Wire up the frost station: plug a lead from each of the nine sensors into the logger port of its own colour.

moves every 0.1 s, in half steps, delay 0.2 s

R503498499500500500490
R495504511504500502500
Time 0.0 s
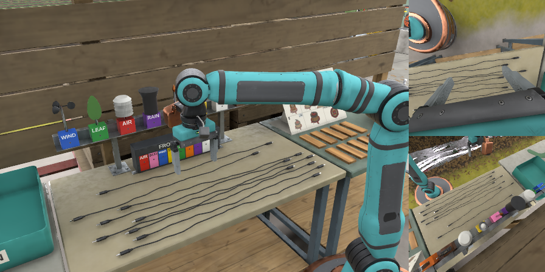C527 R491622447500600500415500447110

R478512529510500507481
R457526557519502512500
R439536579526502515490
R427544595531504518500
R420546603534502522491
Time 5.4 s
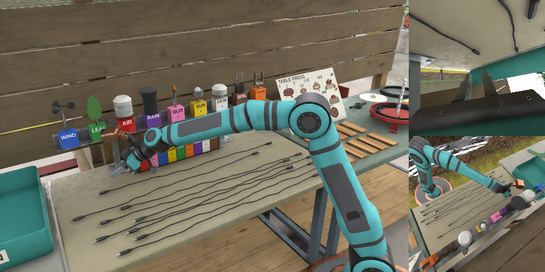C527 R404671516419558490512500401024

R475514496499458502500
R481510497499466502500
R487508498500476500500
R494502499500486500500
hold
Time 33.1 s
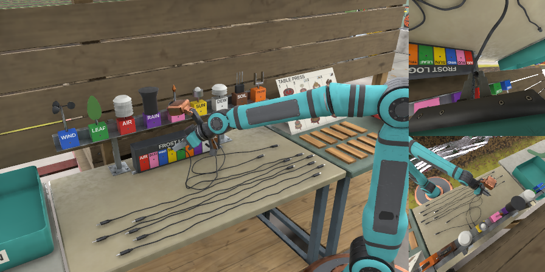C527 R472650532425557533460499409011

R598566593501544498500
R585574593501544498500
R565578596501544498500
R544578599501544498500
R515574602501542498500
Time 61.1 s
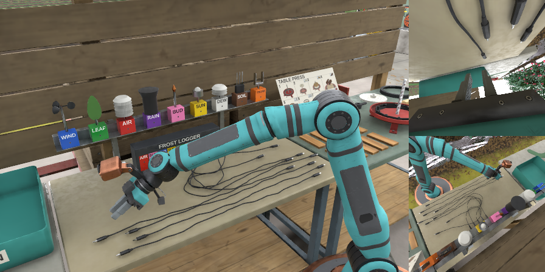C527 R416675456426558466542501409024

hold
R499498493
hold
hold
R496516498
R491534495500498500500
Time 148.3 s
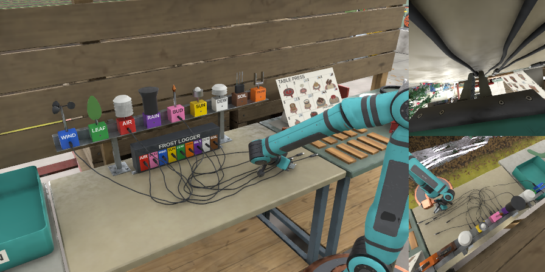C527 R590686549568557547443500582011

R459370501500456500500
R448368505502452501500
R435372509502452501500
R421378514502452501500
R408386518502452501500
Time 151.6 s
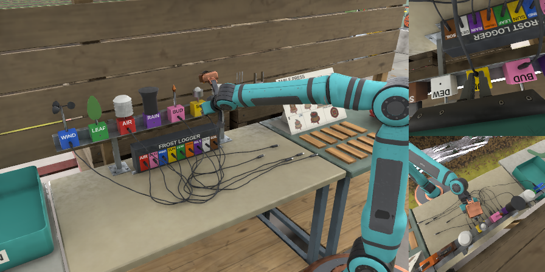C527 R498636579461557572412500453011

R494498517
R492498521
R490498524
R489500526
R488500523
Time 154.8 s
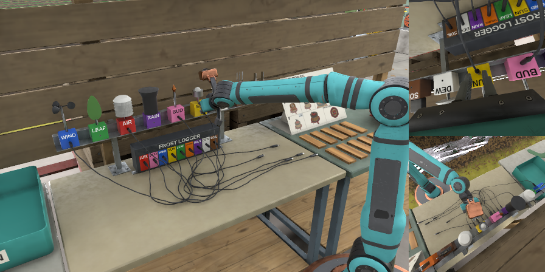C527 R501632576470557576407500463024

R607494471498550499500
R614506488501550498500
R619514500499550497500
R623518505499550497500
R623520505498550499500
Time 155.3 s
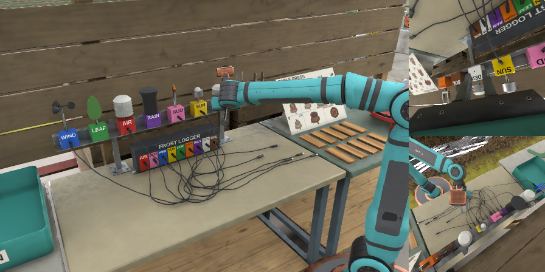C527 R522628568497557582400499497024

R623522505500548500500
R622522504500548500500
R624522503501550498500
R625526501499550497500
R627532502499550497500
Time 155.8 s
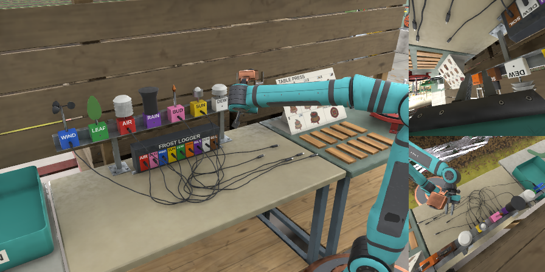C527 R547633569526557578405499532024

R630540501498550499500
R631548502498550499500
R632556500498548499500
R631564499498546499500
R626572499498542499500
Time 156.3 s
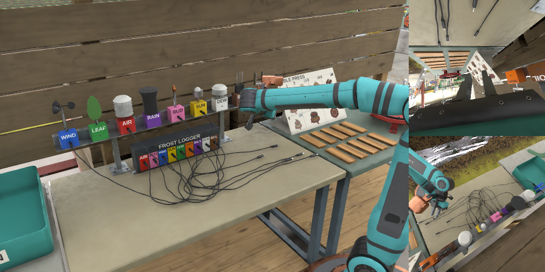C527 R574641570552557563423499564024

R622580499500540500500
R614588500501536498500
R608594499501532498500
R599598499498526499500
R589594501498522499500
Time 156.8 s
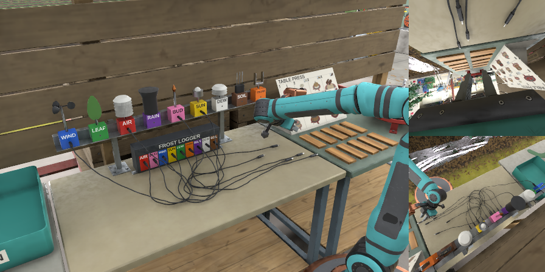C527 R600658570568557546445499583024

R572578501498516499500
R552556500498512499500
R528530498
hold
hold
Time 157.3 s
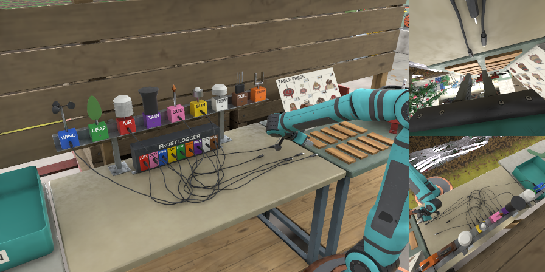C527 R616675571574557535457500590024

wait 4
R499496497
hold
hold
hold
R509516500502502501500
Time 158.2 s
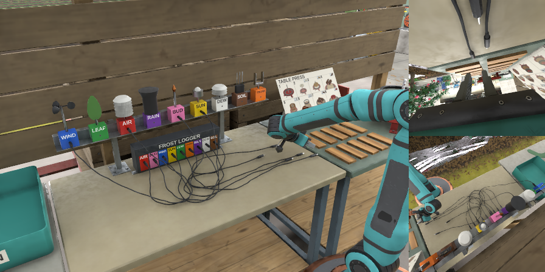C527 R617676570574557535457501590024

R517536502502504501500
R522556505500506500500
R524562506
R518554505500504500500
R511540501
R503522499
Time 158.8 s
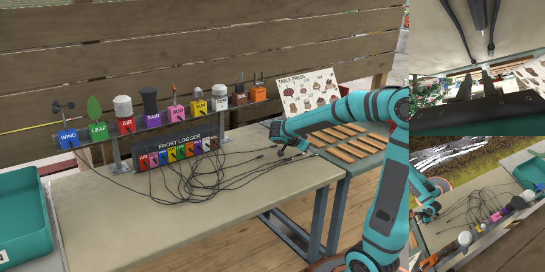C527 R621686572575557533460500592024

R501510498
hold
hold
R501498498500500500477
hold
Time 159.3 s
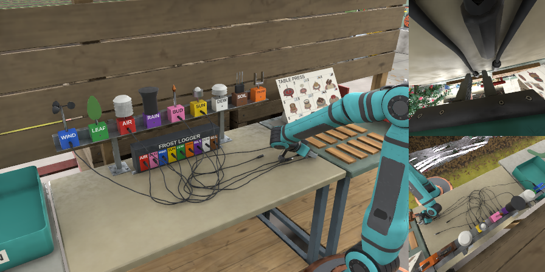C527 R621689572575557532461500592024

hold
hold
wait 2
R496476498500496500500
R490448497500490500500
R479412494500484500500
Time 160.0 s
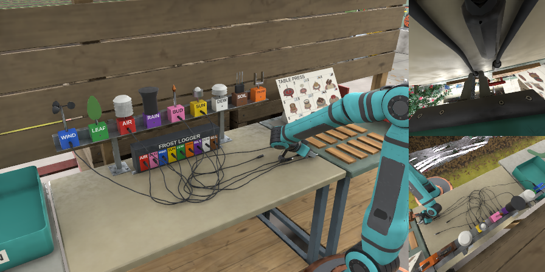C527 R621689572575557532461500592010

R467392490500478500500
R449384485500476500500
R433384482502474501500
R415396477500472500500
R402410472500472500500
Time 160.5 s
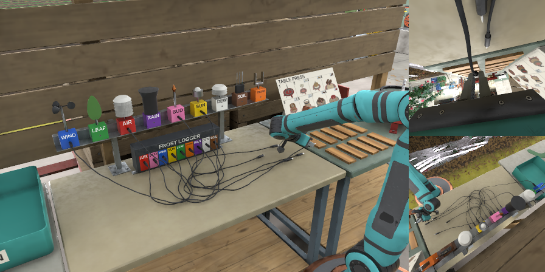C527 R614670570570557542448500586010

R389426470500472500500
R382440467500474500500
R378448467500474500500
R376452466499476502500
R374454465499476502500
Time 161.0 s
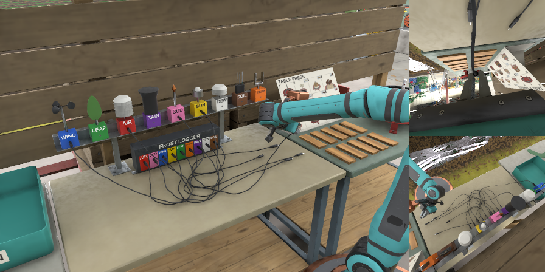C527 R592653564561557556432501573010

R372454464501476503500
R371458463502474501500
R371462463500474500500
R371466463500474500500
R372468461499476502500
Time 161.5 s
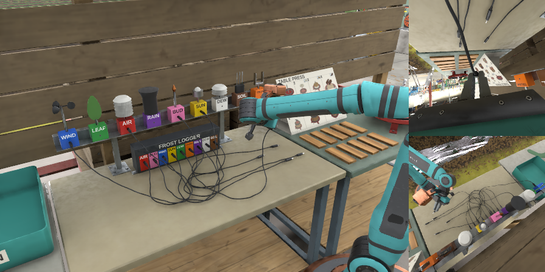C527 R564643556549557566420500560010

R370470460499476502500
R368474460499476502500
R368478460500474500500
R368480460502474501500
R368482460502474501500
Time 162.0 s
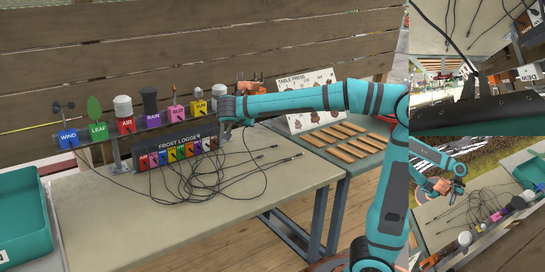C527 R536636548536558573410500544010

R368484460501474503500
R366488459499474502500
R367488457500474500500
R367490457500476500500
R367492457500476500500
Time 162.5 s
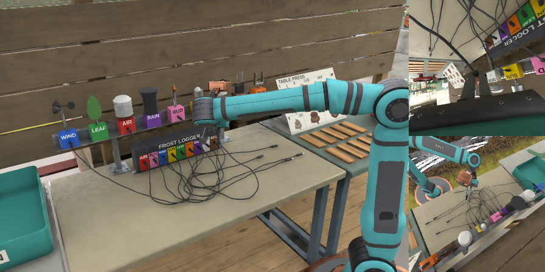C527 R507633538521557579403500526010

R367494457499476502500
R365492456499474502500
R367492457501474503500
R365494456501474503500
R368494455501474503500
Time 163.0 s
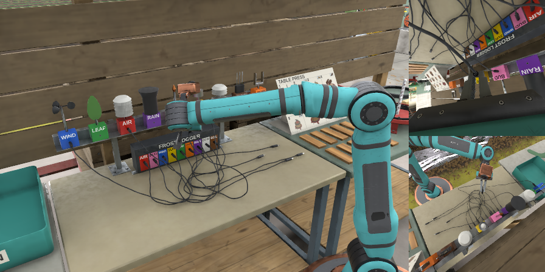C527 R475631528506558582400501506010

R366492454500474500500
R368492455500474500500
R366492454500474500500
R368494455499474502500
R367492457501474503500
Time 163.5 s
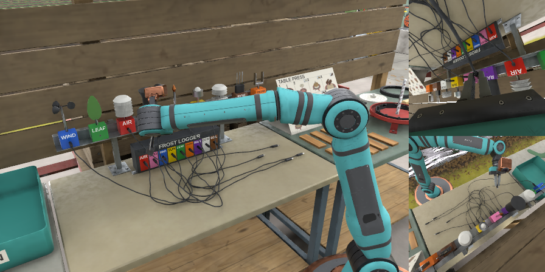C527 R449630519492558581401501490010

R366494463501474503500
R367498475501474503500
R374508501499472502500
R383516526499472502500
R404524556502472501500
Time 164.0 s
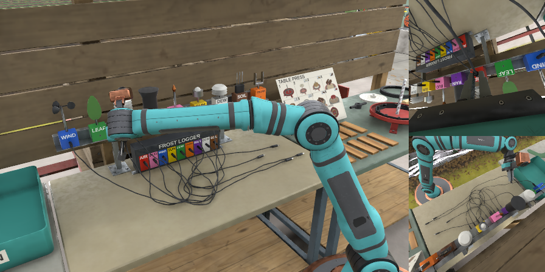C527 R420629510477558578404500471010

R422528573502476501500
R448526572501480503500
R466518559499486502500
R484510537
R494504517
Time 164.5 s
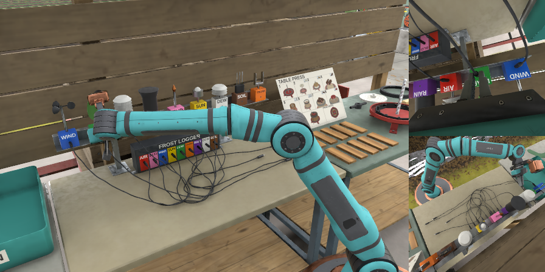C527 R401634522463558573411500454010

hold
hold
hold
hold
hold
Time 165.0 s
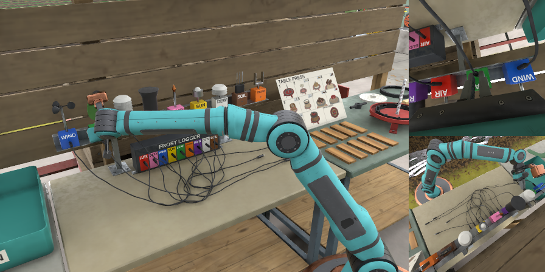C527 R400636525461558572412500452010

R504496500
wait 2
R504496502
R503494504
R501494507
R497494510
R496496512
R495496513
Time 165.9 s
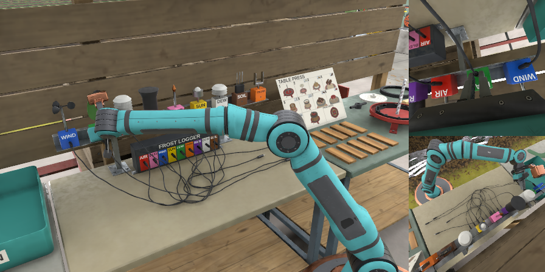C527 R400635526461558572412500453010

R496496512
R496496512
R496496512
R495496513
R495496515
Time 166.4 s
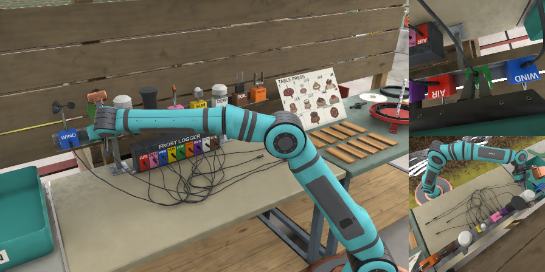C527 R398635528461558572412500452010

R495496515
R494496517
R493496519
R492496521503498504500
hold
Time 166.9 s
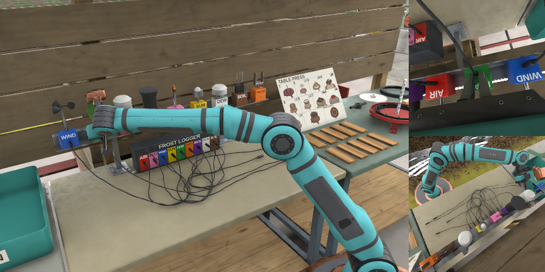C527 R397635530462559572412500453010

R503496499500500500500
R503496499502500501500
hold
hold
hold
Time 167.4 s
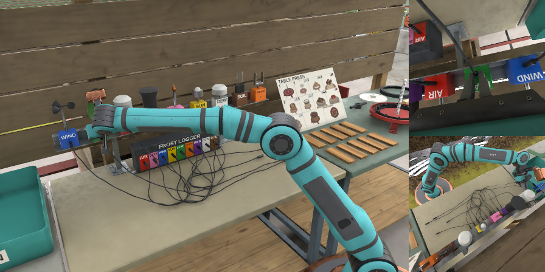C527 R397635530462559571412501453010

hold
R503496499
hold
R503496499500500500500
hold
R503496499500500500514
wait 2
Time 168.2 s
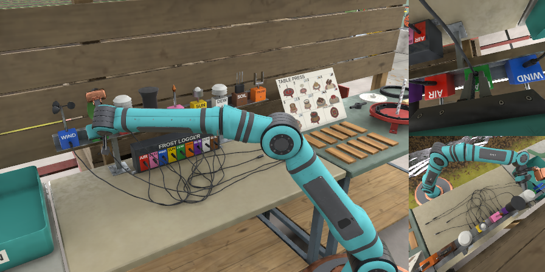C527 R397635530462559572412501453011

hold
R505494498
R513486484501502503500
R524476465503508504500
R544462440503516504500
R565452425502524501500
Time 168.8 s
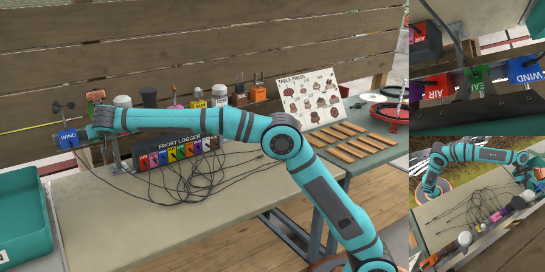C527 R398635529462558572412500453024

R594456434500530500500
R620466458500536500500
R637484491498538499500
R642498516498538499500
R644508531499536497500
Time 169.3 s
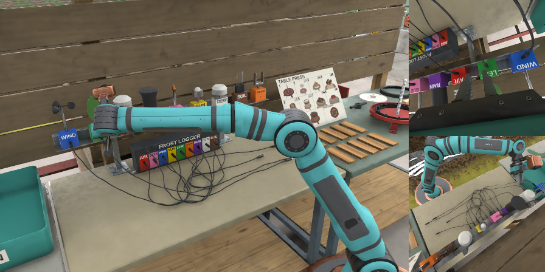C527 R415627517476557579404499472024

R645512536501536498500
R645512538501534498500
R645512538500534500500
R645512538498534499500
R645512536498536499500
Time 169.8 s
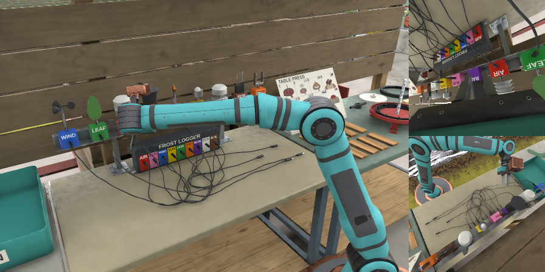C527 R445629524497557582400500497024

R645512536498536499500
R644512535498536499500
R644512535500536500500
R644512535501536498500
R644512535501536498500
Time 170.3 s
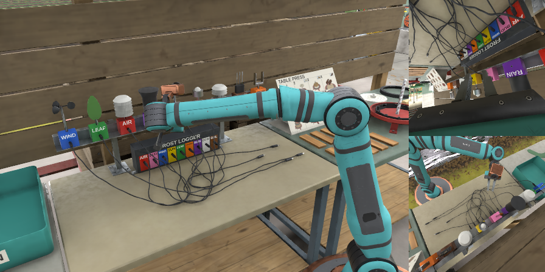C527 R476632531518558580403499522024

R644512535499534497500
R644514535498534499500
R644516535498534499500
R641520536500534500500
R638522537500532500500
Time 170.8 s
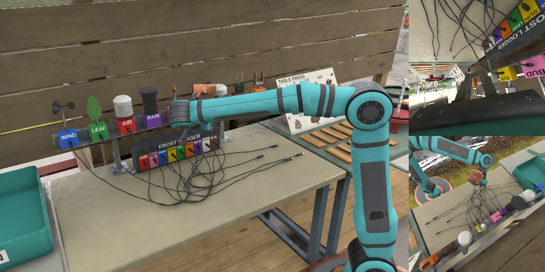C527 R506635539537557573411500546024

R637528539500530500500
R637532539498530499500
R636536538498530499500
R633538539498528499500
R630542540500526500500
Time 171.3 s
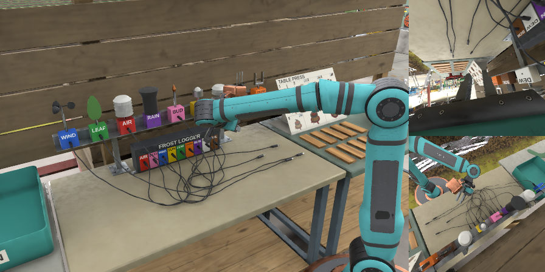C527 R535641547553557562424500565024

R629546541500524500500
R627552542500524500500
R626554544500522500500
R620558546500520500500
R620560546500520500500
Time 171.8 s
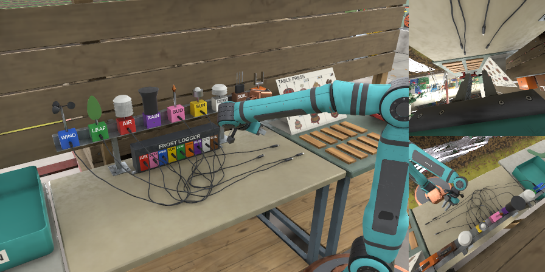C527 R562651556564558551438500578024

R616566546500518500500
R613568547500516500500
R609570547500514500500
R605566545500514500500
R588556538500512500500
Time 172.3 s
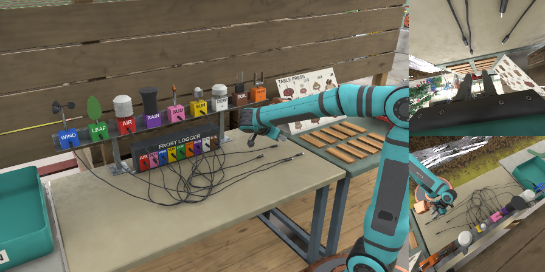C527 R587665566570558542449500586024

R567544527499510497500
R541526516
hold
hold
hold
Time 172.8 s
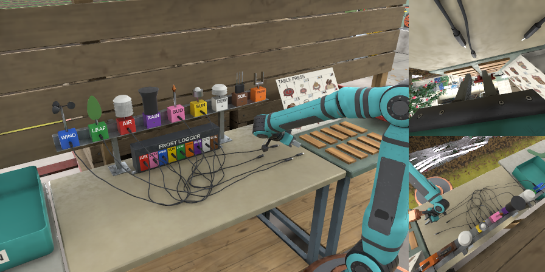C527 R602676573574557536455501589024

hold
hold
R500498500
hold
hold
R499498497
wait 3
R510516503
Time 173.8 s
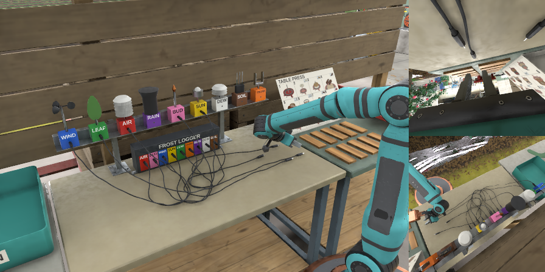C527 R602676573574557537455500589024

R517536506
R524556510
R522562509499502502500
R517554506
R508540502
